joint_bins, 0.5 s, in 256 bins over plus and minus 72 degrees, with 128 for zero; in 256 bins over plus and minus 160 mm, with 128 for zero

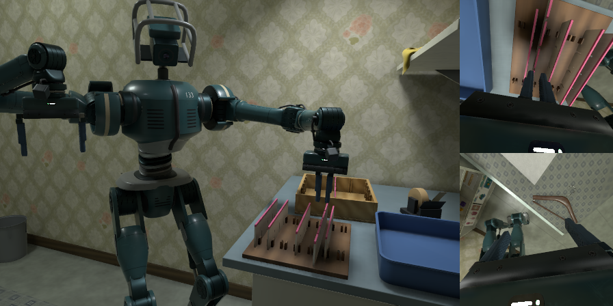R joints 159 86 -134 125 -72 107 -140, 307 -370 1048, 0 0 -100, 0 -100 0, 110. L joints 83 31 -77 62 -99 96 -23, 591 237 917, -1 0 -100, -80 -60 1, 13. Torso joints 357. Base. Camera 1161 -403 1180, -84 51 -18, 52 86 2

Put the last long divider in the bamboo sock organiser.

128 128 128 128 128 128 128 255 128 125 128 124 128 128 127 30 128 128 128 128
